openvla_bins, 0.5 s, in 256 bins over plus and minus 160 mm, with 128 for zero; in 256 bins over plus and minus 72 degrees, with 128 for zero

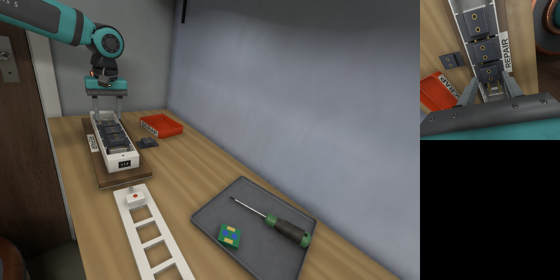R -339 -83 632, -19 87 45, -80 13 -58, 53. Camera 389, 19 -87 -45

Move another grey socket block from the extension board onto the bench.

125 144 136 128 128 128 123
